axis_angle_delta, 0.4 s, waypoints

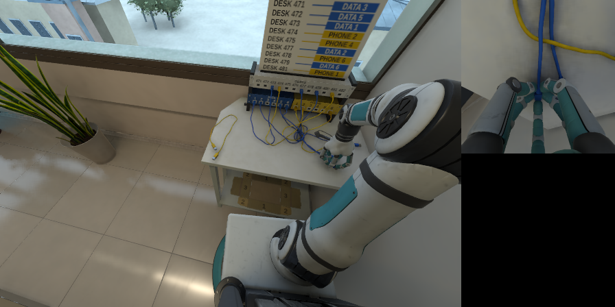R 436 -235 17, -15 -16 -98, -14 -97 18, 20, tips 0 -14 145, 14 -4 146, 8 10 146, -16 22 145, -12 -5 146. Base. Camera 14 193 616, 58 5 -81, 9 -100 0

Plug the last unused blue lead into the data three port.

position: 0.0 0.0 0.3; gripper: 0.3; thumb: 0.0 1.4 -0.8; index: -2.1 0.6 -1.4; middle: -1.3 -1.8 -1.5; ring: 1.2 -1.7 -1.0; little: 2.2 0.8 -1.5
base: 0.0 0.0 0.0
